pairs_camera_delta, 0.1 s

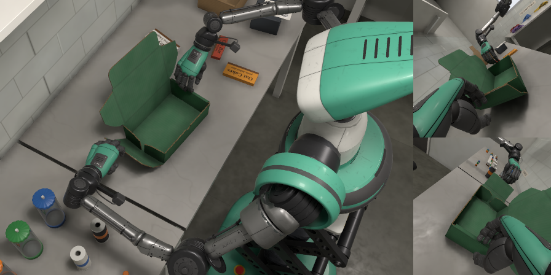R -43 -174 1539, -6 53 85, -59 66 -46, 23, tips 15 27 124, 21 65 125, 4 67 125, -13 67 122, -27 69 109. L -259 64 1348, 8 10 99, -34 94 -7, 21, tips 15 -29 124, 21 -65 126, 4 -65 125, -12 -65 122, -28 -68 109. Base. Camera 1321, 6 -52 -85

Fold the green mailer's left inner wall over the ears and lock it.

R: position x=+0 y=+4 z=+10 rotation rx=+0.7 ry=+0.5 rz=-0.4 grip=+5 thumb thumb_x=+0 thumb_y=+0 thumb_z=+0 index index_x=+0 index_y=+6 index_z=+2 middle middle_x=+0 middle_y=+3 middle_z=+2 ring ring_x=+0 ring_y=+0 ring_z=+0 little little_x=+0 little_y=+0 little_z=+0 | L: position x=+16 y=-19 z=+23 rotation rx=+3.9 ry=+3.6 rz=+2.4 grip=+1 thumb thumb_x=+0 thumb_y=+0 thumb_z=+0 index index_x=+0 index_y=+0 index_z=+0 middle middle_x=+0 middle_y=+0 middle_z=+0 ring ring_x=+0 ring_y=+0 ring_z=+0 little little_x=+0 little_y=+0 little_z=+0 | base forward=+0 left=+0 turn_left=+0.0
